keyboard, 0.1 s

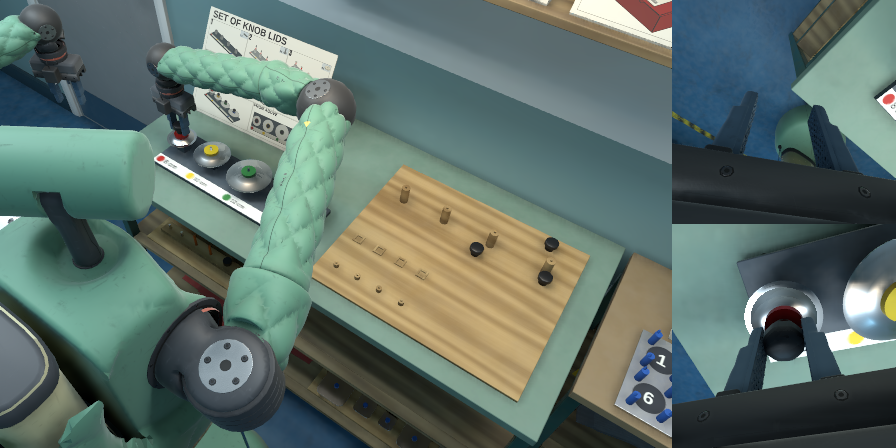R -381 1030 1172, 0 100 0, 82 1 -57, 33. L -644 943 1173, 0 100 0, 99 0 -10, 48. Base. Camera 1124, 3 77 64, 100 -4 0

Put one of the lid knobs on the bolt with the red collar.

R> z11
